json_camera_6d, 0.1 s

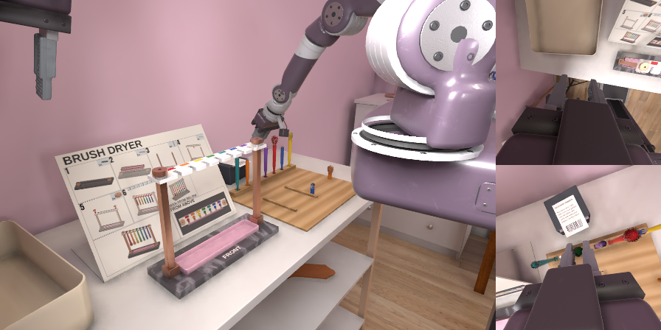R 32 -87 1122, -36 62 70, 77 -23 60, 19. L -277 -95 381, -25 89 37, 69 -10 72, 42. Base. Camera 486, -1 -94 -35
{"right": {"position": [0.032, -0.087, 1.122], "rotation": [-0.533, -0.751, 0.389, 0.766, -0.232, 0.600], "gripper": 0.019}, "left": {"position": [-0.277, -0.095, 0.381], "rotation": [-0.681, -0.437, 0.587, 0.686, -0.102, 0.720], "gripper": 0.042}, "base": [0.000, 0.000, 0.000]}

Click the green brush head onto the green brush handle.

{"right": {"position": [0.032, -0.085, 1.123], "rotation": [-0.532, -0.753, 0.387, 0.765, -0.232, 0.601], "gripper": 0.000}, "left": {"position": [-0.276, -0.096, 0.381], "rotation": [-0.681, -0.437, 0.587, 0.686, -0.102, 0.720], "gripper": 0.042}, "base": [0.000, 0.000, 0.000]}
